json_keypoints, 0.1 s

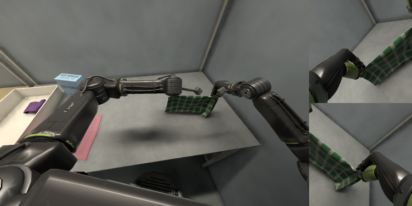R 582 -250 992, 19 2 -98, 95 26 19, 0, tips 15 38 124, 21 51 126, 4 49 125, -13 47 122, -28 49 109. L 551 -16 993, 20 2 -98, -98 3 -20, 0, tips 17 -37 124, 22 -50 125, 6 -45 123, -13 -47 122, -28 -49 110. Base. Head 10 49. Camera 101 12 1415, 65 12 -75, 18 -98 0
{"right": {"points": [559.1, -252.8, 1110.1, 572.4, -252.7, 990.4, 591.3, -247.4, 994.2], "thumb": [14.8, 38.1, 124.3], "index": [21.4, 50.7, 125.7], "middle": [4.2, 49.0, 125.0], "ring": [-12.9, 47.3, 121.9], "little": [-28.0, 48.7, 109.4]}, "left": {"points": [526.9, -18.8, 1110.3, 541.2, -15.9, 990.7, 560.7, -16.6, 994.7], "thumb": [17.2, -36.8, 124.4], "index": [22.1, -49.6, 125.5], "middle": [6.1, -45.5, 123.1], "ring": [-12.6, -46.9, 122.0], "little": [-27.6, -49.0, 109.6]}, "base": [0.0, 0.0, 0.000], "head": [0.181, 0.850]}

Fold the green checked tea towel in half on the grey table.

{"right": {"points": [525.8, -257.0, 1074.8, 544.1, -255.8, 955.8, 562.9, -250.6, 960.4], "thumb": [21.5, 82.2, 97.2], "index": [18.0, 23.6, 110.7], "middle": [5.2, 36.4, 117.6], "ring": [-12.9, 47.2, 121.9], "little": [-27.9, 48.7, 109.4]}, "left": {"points": [494.4, -21.9, 1076.2, 513.7, -18.0, 957.4, 533.1, -18.6, 962.2], "thumb": [22.2, -81.6, 97.4], "index": [17.8, -23.8, 111.7], "middle": [4.8, -37.4, 118.3], "ring": [-12.6, -47.5, 121.1], "little": [-28.0, -49.8, 109.6]}, "base": [0.1, 0.1, 0.000], "head": [0.178, 0.850]}
